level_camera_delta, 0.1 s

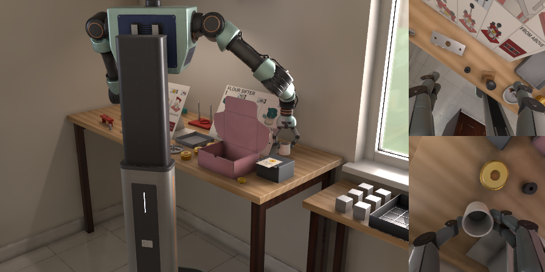R 369 727 1978, 0 100 -2, -99 0 12, 42, tips 0 -30 145, 12 30 146, -12 29 146. L -320 607 2282, 0 100 0, 98 0 -21, 126, tips 0 75 145, 12 -74 147, -12 -74 147. Base. Camera 796, 0 32 95, 100 1 0

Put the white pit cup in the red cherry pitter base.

R501459510495508503485t500519495i500484496m500485496 L500500500 B500500500
